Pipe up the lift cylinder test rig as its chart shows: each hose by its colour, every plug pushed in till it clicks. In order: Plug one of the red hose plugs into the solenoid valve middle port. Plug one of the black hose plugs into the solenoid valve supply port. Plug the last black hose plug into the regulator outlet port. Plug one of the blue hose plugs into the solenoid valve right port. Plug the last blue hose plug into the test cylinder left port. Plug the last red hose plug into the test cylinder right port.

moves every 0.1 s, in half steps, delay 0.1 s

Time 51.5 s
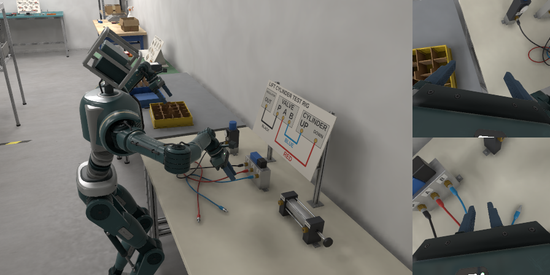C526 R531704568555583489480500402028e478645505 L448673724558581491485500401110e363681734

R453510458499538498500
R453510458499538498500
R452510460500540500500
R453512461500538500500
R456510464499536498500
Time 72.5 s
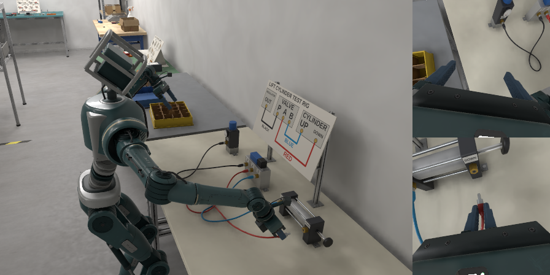C526 R570713490553583518533500406012e469649470 L457673703558581491485500401110e371681713

R508500503
R519500507
R533500511
R540500516e542492527 Le500498500
R536500514
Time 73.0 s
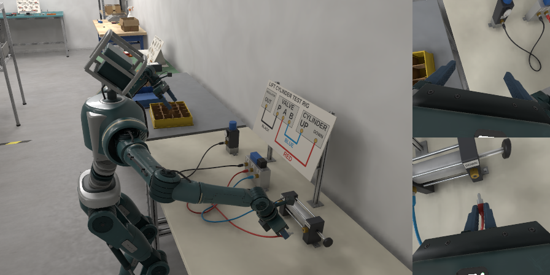C526 R574713491553583519534500406012e473649472 L457673703558581491485500401110e371681713

R526498509
R514500504
hold
hold
hold
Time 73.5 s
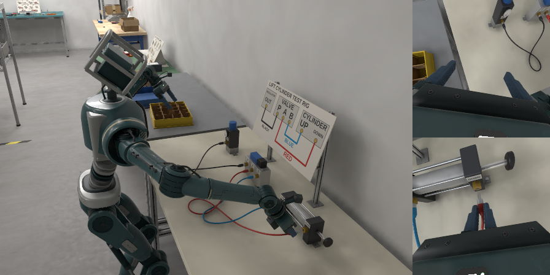C526 R580713494553583518533500406012e478648476 L457673703558581491485500401110e371681713

R504500502
R511502504
R517502507
R519500507
R515500505
R508500503
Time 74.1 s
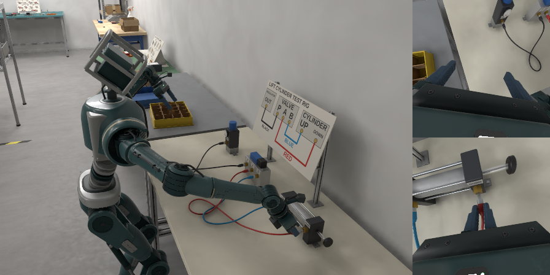C526 R583713495553583519533500406012e481648479 L457673703558581491485500401110e371681713

hold
hold
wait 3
R511498506
R516496510502498499500
R523494514502498496500
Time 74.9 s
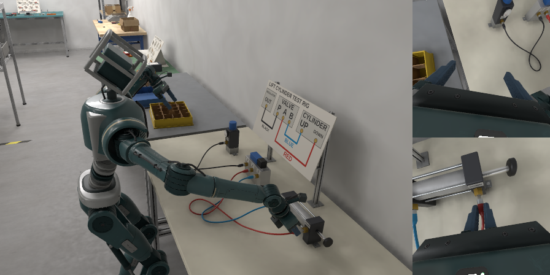C526 R583713495553583518533500406012e483649480 L456673703558581491485500401110e371681713

R523492517503498495500
R527490522503498492500
R529490525
R522490523
R520490520
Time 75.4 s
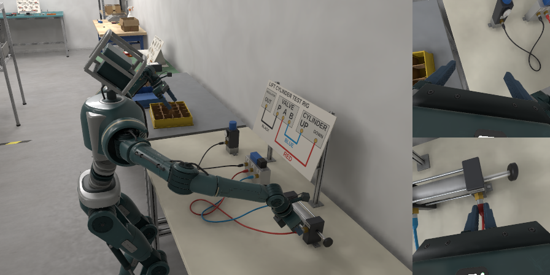C526 R586713496553583519534500406013e485649482 L456673702558581491485500401110e371681713

R512494514503498495500
R504496505503498497500
R498498501502500499500
R493500501
R493500501
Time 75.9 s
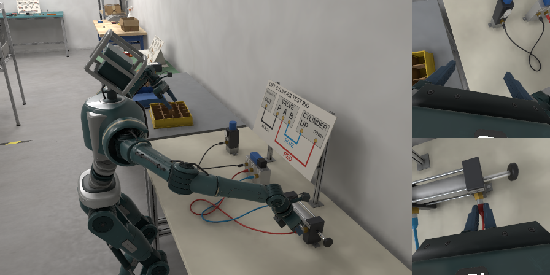C526 R586713496553583519534500406012e484649481 L457673703558581491485500401110e371681713

hold
hold
R497498503
R500498503500498503515
hold
R501500502
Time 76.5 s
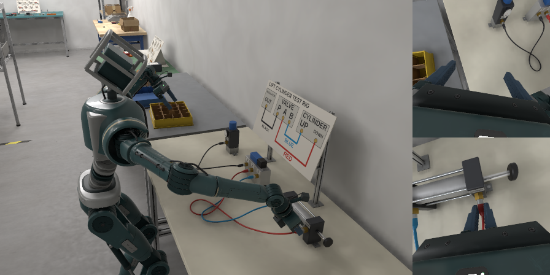C526 R586713496553583519534500406018e484649481 L457673703558581491485500401110e371681713

hold
R500500500
R495492497
R488480495
R479464491
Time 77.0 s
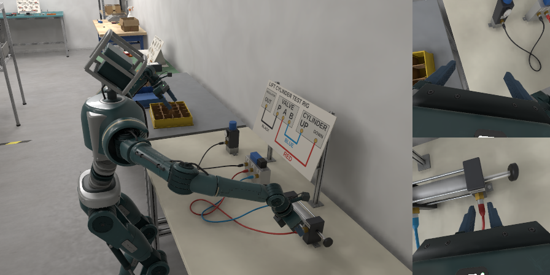C526 R585712496552583519534500406027e484649481 L457673703558581491485500401110e371681713

R471450488
R457440484
R448438479
R437438475
R427440473500500500500
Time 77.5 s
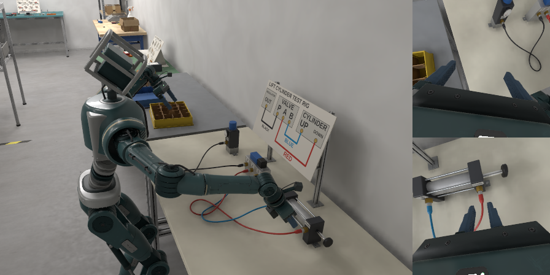C526 R578701493553583519534500406027e473646473 L457673703558581491485500401110e371681713

R421440470
R419442470
R421444470
R428448472e442528484
R445460479
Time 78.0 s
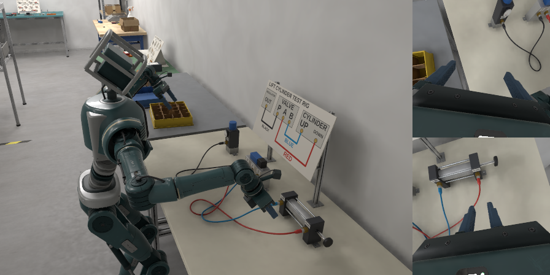C526 R556683485553583519534500406027e454651463 L457673703558581491485500401110e371681713

R464476489
R482490494
hold
hold
hold
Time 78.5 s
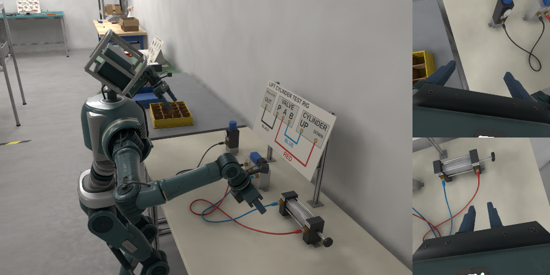C526 R547677482553583519534500406027e447654462 L457673703558581491485500401110e371681713

hold
hold
R501500502
hold
R501500502
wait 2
